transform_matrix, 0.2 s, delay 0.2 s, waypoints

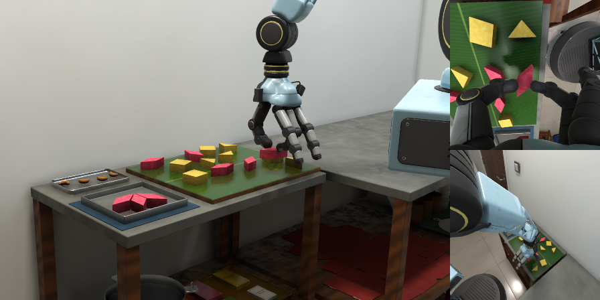R 505 -324 856, -2 1 -100, -90 44 3, 21, tips 0 -24 158, 30 108 169, 0 20 161, -30 107 170. Camera 99 906 1174, 39 -89 -24, -91 -41 2
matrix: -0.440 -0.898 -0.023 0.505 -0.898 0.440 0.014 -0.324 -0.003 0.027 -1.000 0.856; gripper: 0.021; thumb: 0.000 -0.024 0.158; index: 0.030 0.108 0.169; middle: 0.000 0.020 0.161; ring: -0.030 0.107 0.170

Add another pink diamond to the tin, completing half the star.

matrix: -0.445 -0.895 -0.039 0.529 -0.895 0.445 0.011 -0.281 0.007 0.040 -0.999 0.857; gripper: 0.006; thumb: 0.000 -0.019 0.156; index: 0.030 0.100 0.174; middle: 0.000 0.012 0.157; ring: -0.030 0.099 0.175
